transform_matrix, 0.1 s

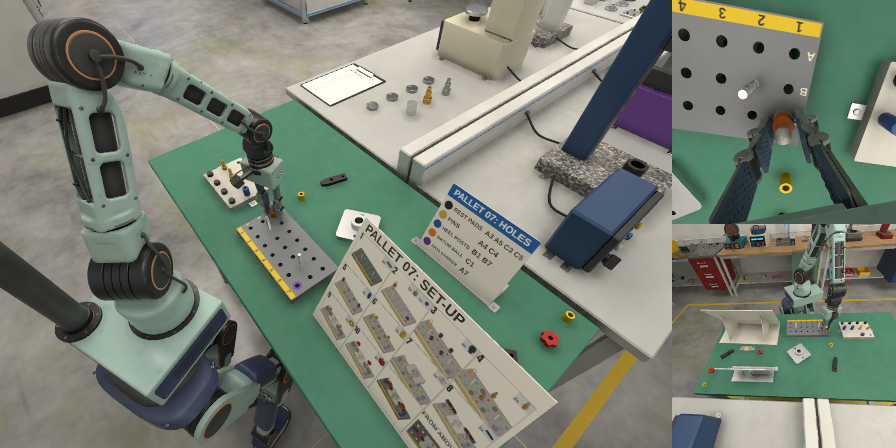R 414 -11 908, 0 0 -100, 0 100 0, 29. Base. Camera -94 -503 1655, 56 31 -77, 47 -88 -2
matrix: -1.000 -0.003 0.001 0.414 -0.003 1.000 -0.003 -0.011 -0.001 -0.003 -1.000 0.908; gripper: 0.029
base: 0.000 0.000 0.000

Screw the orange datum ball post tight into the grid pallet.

matrix: -1.000 0.001 0.000 0.413 0.001 1.000 -0.002 -0.011 0.000 -0.002 -1.000 0.909; gripper: 0.035
